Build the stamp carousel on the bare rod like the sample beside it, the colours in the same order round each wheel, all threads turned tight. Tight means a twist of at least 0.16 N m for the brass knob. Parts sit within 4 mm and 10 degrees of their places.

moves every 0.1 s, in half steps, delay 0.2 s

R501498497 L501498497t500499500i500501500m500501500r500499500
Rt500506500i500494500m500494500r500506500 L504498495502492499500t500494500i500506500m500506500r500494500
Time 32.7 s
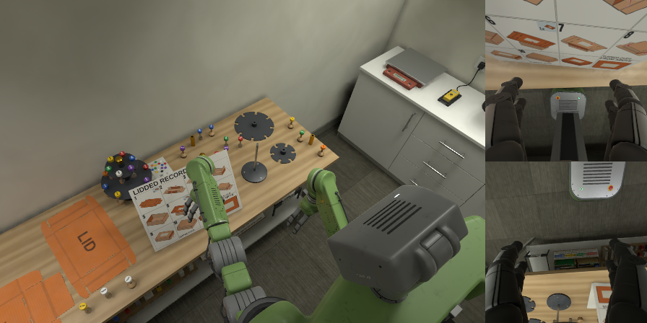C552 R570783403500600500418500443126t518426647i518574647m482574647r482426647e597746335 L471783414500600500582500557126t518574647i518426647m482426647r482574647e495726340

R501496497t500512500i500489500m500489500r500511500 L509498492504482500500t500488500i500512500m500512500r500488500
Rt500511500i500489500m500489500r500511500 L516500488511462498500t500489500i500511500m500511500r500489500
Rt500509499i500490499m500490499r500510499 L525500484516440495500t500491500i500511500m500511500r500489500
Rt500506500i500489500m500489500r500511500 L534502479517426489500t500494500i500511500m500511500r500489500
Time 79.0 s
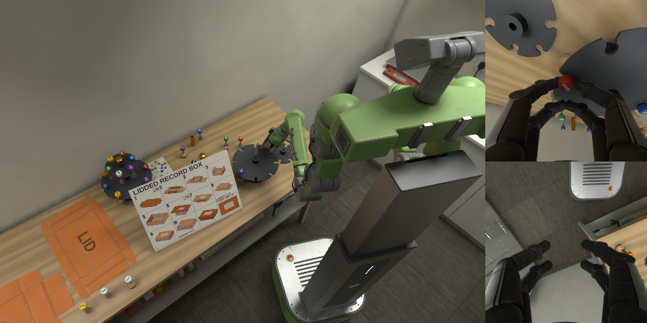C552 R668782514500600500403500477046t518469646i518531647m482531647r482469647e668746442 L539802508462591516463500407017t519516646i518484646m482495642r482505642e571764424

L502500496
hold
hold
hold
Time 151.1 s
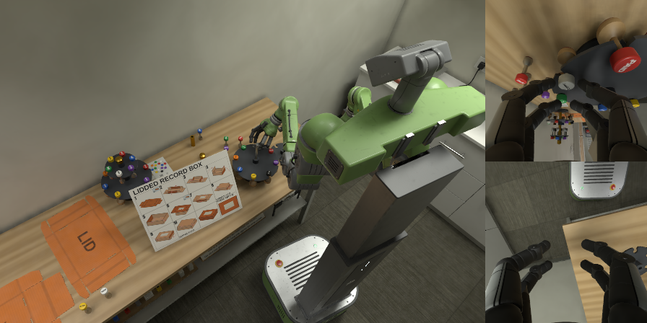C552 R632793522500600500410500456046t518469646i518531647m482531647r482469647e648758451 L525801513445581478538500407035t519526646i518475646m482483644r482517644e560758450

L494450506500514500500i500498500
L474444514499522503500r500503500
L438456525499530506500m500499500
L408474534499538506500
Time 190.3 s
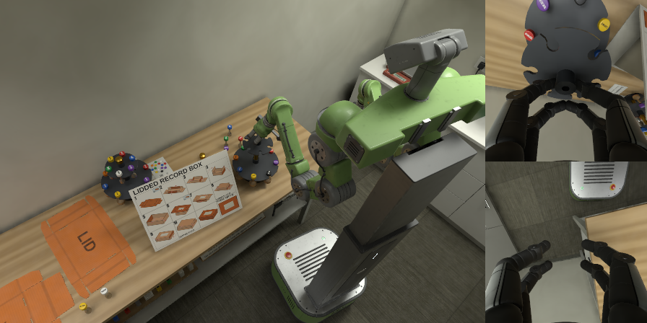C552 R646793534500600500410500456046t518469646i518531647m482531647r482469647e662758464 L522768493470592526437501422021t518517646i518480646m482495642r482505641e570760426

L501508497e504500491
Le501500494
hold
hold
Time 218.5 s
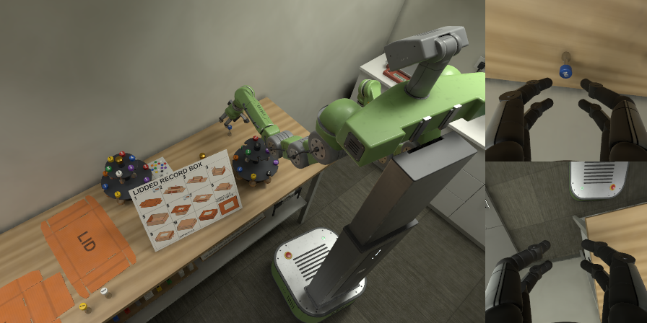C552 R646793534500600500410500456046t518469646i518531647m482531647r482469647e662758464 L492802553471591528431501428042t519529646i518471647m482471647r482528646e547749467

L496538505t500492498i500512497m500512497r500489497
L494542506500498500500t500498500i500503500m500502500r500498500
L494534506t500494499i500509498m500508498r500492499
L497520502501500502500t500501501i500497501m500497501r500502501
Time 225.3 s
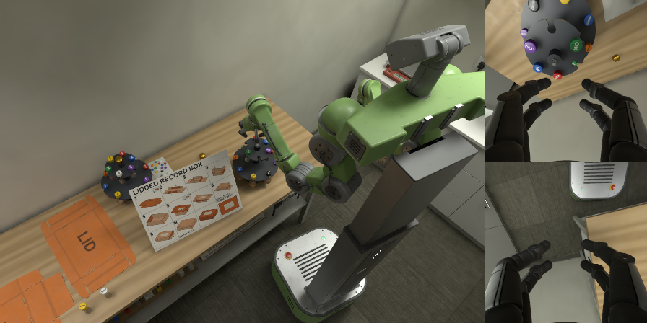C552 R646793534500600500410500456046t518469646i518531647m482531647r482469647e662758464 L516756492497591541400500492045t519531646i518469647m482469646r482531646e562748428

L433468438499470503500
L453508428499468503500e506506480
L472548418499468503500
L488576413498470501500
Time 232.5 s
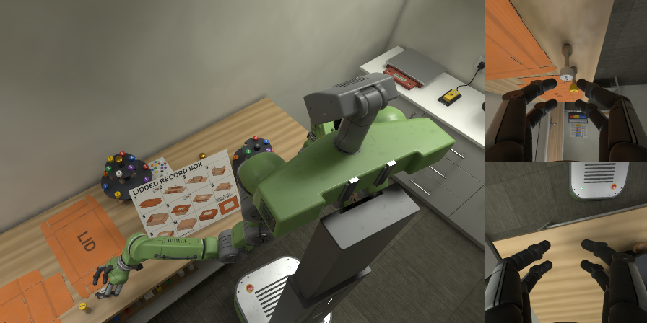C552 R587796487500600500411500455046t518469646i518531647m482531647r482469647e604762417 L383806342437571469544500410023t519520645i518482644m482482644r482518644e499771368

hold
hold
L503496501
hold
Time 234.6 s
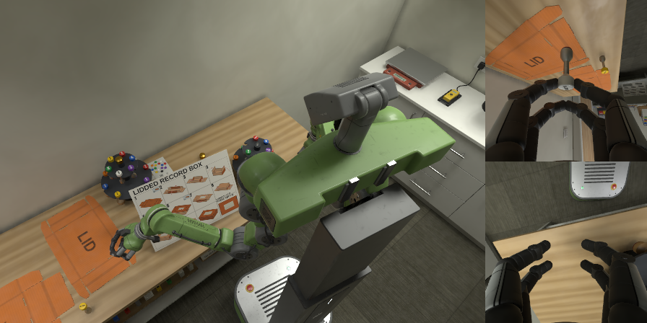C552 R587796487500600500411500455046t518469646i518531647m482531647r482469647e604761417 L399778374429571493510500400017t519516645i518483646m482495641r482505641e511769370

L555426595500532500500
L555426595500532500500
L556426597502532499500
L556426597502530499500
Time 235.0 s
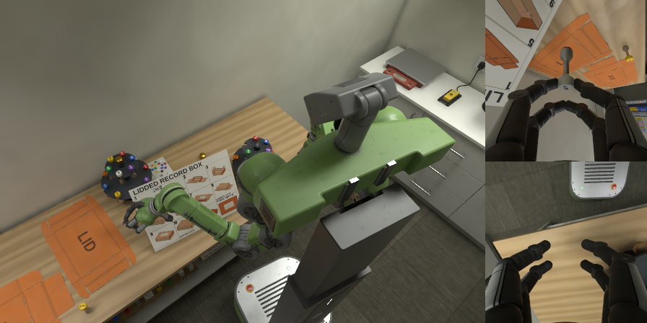C552 R587796487500600500411500455046t518469646i518531647m482531647r482469647e604761417 L409765392429570507490499401017t519516645i518483646m482495641r482505641e513767371

L555424595502530499500
L555426595502532499500
L557430594500532500500
L564438590500532500500
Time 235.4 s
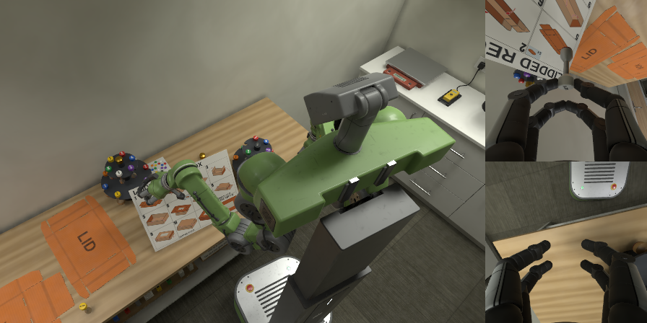C552 R587796487500600500411500455046t518469646i518531647m482531647r482469647e604762417 L421749413433571522469500405017t519516645i518483646m482495641r482505641e509763374

L578458579502532499500
L594484566502532499500e526492496
L608506555502532499500e542506476
L619520546502532499500e548514463
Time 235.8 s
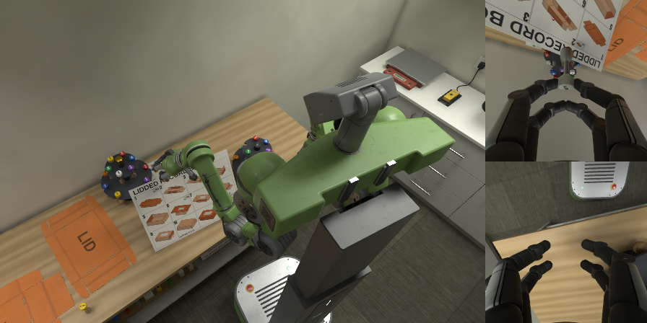C552 R587796487500600500411500455046t518469646i518531647m482531647r482469647e604762417 L436739432439571536449500414017t519516645i518483646m482495641r482505641e506757379

L622526544500532500500e542516457
L622530544500532500500
L620530545501532497500
L620530545501532497500
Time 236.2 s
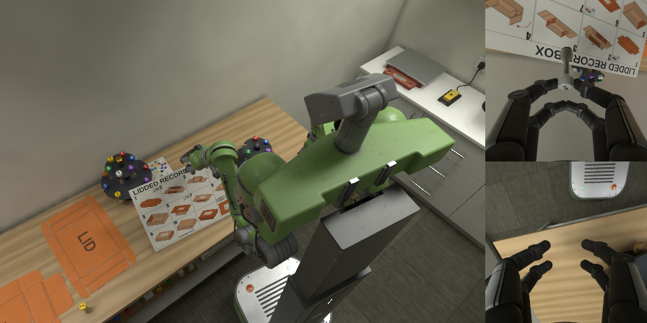C552 R587796487500600500411500455046t518469646i518531647m482531647r482469647e604762417 L464744444450570550429499430017t519516645i518483646m482495641r482505641e517760370

L621530547502532499500
L623530546500532500500
L623530546499532498500
L621530547501532497500
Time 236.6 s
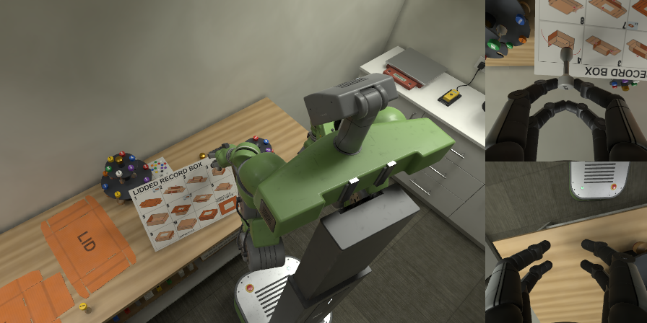C552 R587796487500600500411500455046t518469646i518531647m482531647r482469647e604762417 L489750454462570560415499447017t519516645i518483646m482495641r482505641e517763365

L621530547501532497500
L618532544502532499500
L603544539502532499500
L582560533502532499500
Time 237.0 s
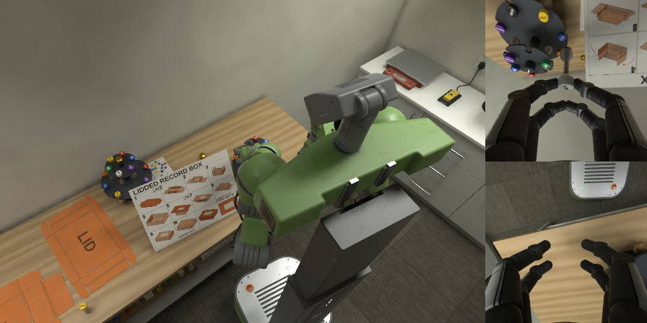C552 R587796487500600500411500455046t518469646i518531647m482531647r482469647e604762417 L512755462475571566407500464017t519516645i518483646m482495641r482505641e516765367

L548572531499528498500
L519574530499522498500
L503556527502514499500
L498532523
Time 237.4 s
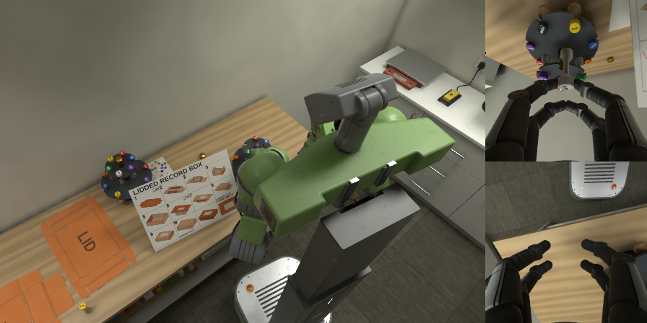C552 R587796487500600500411500455046t518469646i518531647m482531647r482469647e604762417 L526768470488571569401499484017t519516645i518483646m482495641r482505641e516768367

L497512514
hold
hold
hold
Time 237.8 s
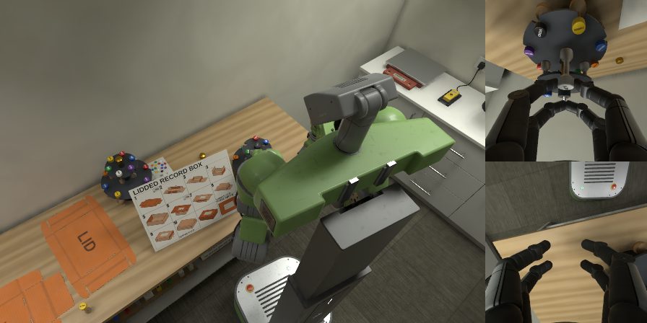C552 R587796487500600500411500455046t518469646i518531647m482531647r482469647e604762417 L526774474492570570401500488017t519516645i518483646m482495641r482505641e516770366

Li501541474m500527482
hold
L500500504
L502500515
L502502525
L498504527
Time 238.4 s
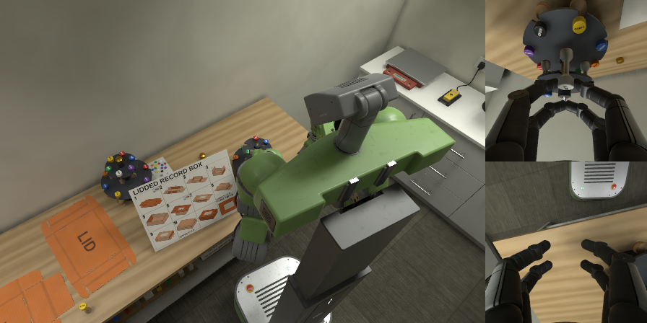C552 R587796487500600500411500455046t518469646i518531647m482531647r482469647e604762417 L526775475492570570401500488017t519516645i518483646m482495641r482505641e516770367

L497506521
L499508510
L501506502
L501504497
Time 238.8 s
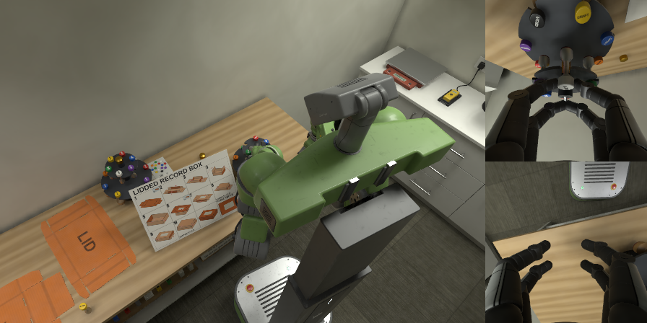C552 R587796487500600500411500455046t518469646i518531647m482531647r482469647e604762417 L526776481491570570401500488017t519516645i518483646m482495641r482505641e517771371

hold
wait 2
L501500497t500485494i500523490m500515492r500485492
Lt500501500i500501500m500501500r500499500
Li500499500m500499500r500501500
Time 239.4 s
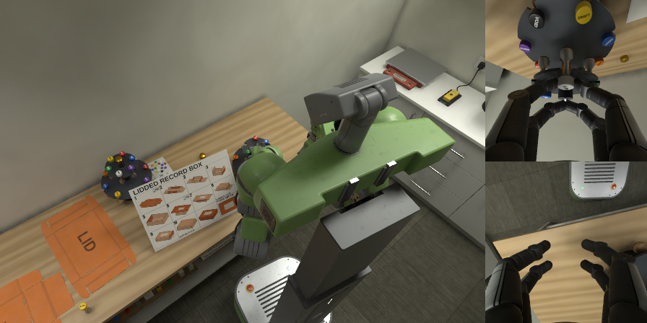C552 R587796487500600500411500455046t518469646i518531647m482531647r482469647e604762417 L526777481492570570401500488017t519516645i518483646m482495641r482505641e517771371

Lt500501500i500499500m500499500r500501500
Lt500501499i500499499m500499499r500501499
Lt500502500i500498500m500498500r500502500
Lt500509500i500492500m500487502r500513502
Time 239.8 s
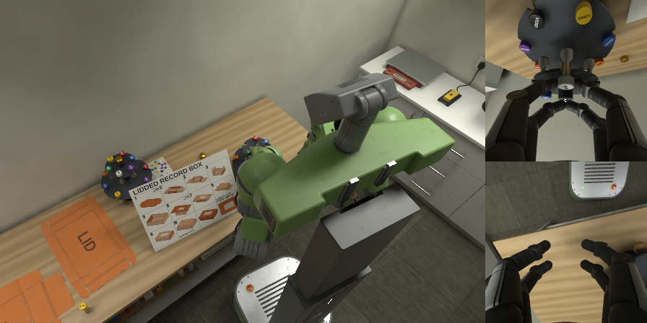C552 R587796487500600500411500455046t518469646i518531647m482531647r482469647e604762417 L526777481492570570401500488022t519518646i518481646m482493642r482507642e517771371

Lm500484504r500516504
L501494497t500505500i500495500
L500484493t500503500i500496500m500489502r500511502
L495464496499498498500r500507501
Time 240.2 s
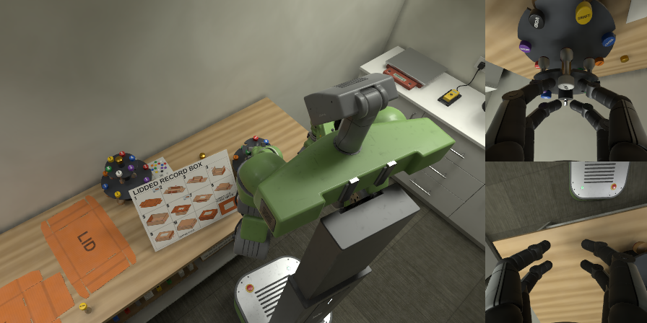C552 R587796487500600500411500455046t518469646i518531647m482531647r482469647e604762417 L526777481492570570401500488037t519527646i518474646m482480645r482520645e517771371

L483444506497494499500t500502501r500505501
L467424526496486500500
Re500502500 L453414546493480500500e512458599
L442412551492478498500
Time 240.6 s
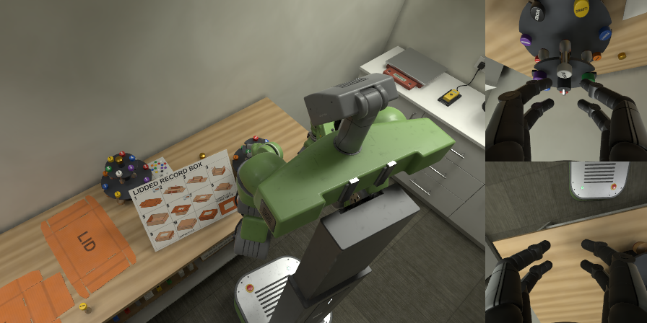C552 R587796487500600500411500455046t518469646i518531647m482531647r482469647e604762417 L525770481491571570401500486042t519529646i518471646m482472646r482528646e518769375

L432422538492476498500
L425442505493476497500
L417464462493476497500
L410484429493476497500
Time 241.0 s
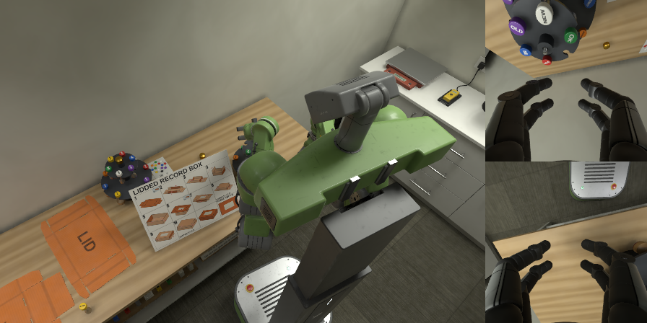C552 R587796487500600500411500455046t518469646i518531647m482531647r482469647e604762417 L513753490481575563404500472043t519529647i518471646m482472646r482528647e519760395

L405494413493476497500
L403498410492476498500
L403500410492476498500
L405500409492474498500
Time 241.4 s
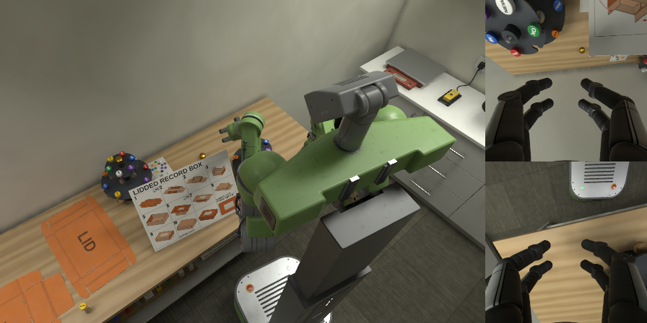C552 R587796487500600500411500455046t518469646i518531647m482531647r482469647e604762417 L491748476472579555411501454043t519529647i518471646m482472646r482528647e514757390

L405500409492474495500
L404500407492474495500
L404500407492476495500
L404500407492476495500
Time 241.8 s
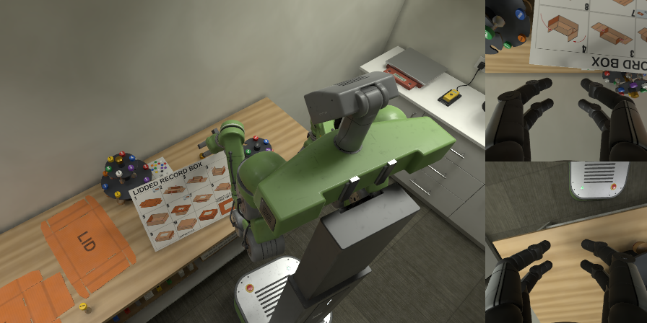C552 R587796487500600500411500455046t518469646i518531647m482531647r482469647e604762417 L471748458466582546421501439043t519529647i518471646m482472646r482528647e511755383

L404500407493474497500
L405502409493474497500
L405502409492476495500
L405500409492476495500
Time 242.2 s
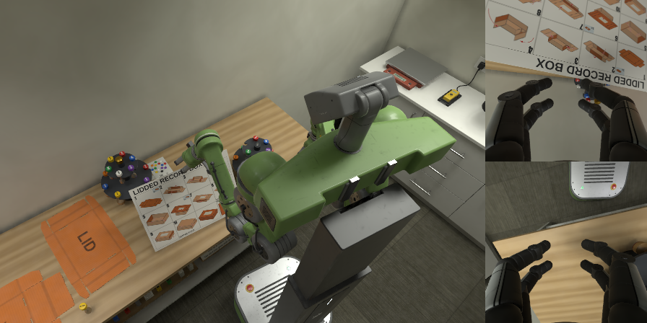C552 R587796487500600500411500455046t518469646i518531647m482531647r482469647e604762417 L450748438462585536433501426043t519529647i518471646m482472646r482528647e507753379

L402498408494474494500
L404500407494474494500
L404500407494476494500
L404500407494476494500
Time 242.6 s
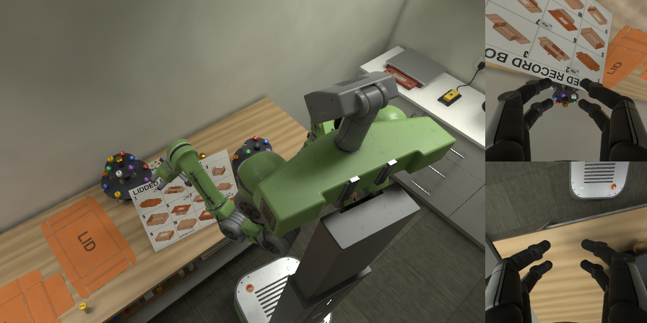C552 R587796487500600500411500455046t518469646i518531647m482531647r482469647e604762417 L432748422461588527445501417043t519529647i518471646m482472646r482528647e502749378

L404500407495474496500
L407504408497474495500
L412512409497476495500
L421528408496476493500
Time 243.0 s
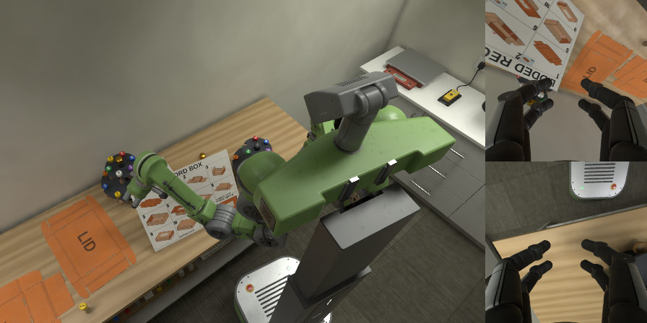C552 R587796487500600500411500455046t518469646i518531647m482531647r482469647e604762417 L412748403462591517460501408043t519529647i518471646m482472646r482528647e489745377

L434550407496476493500
L444566407497476495500
L449576407497476495500
L451580408497474495500
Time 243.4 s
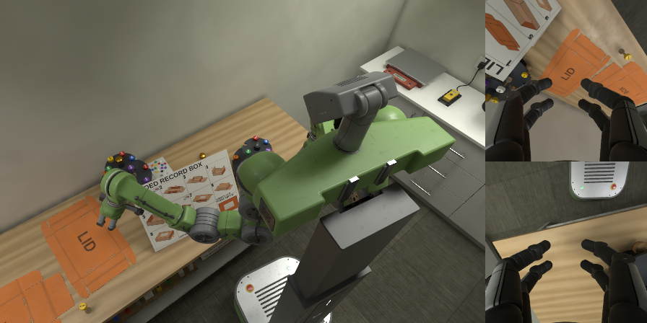C552 R587796487500600500411500455046t518469646i518531647m482531647r482469647e604762417 L395754383466593509477501403043t519529647i518471646m482472646r482528647e477744373

L451582408499474494500
L451582408499476494500
L453580407499476494500
L453582407499476494500
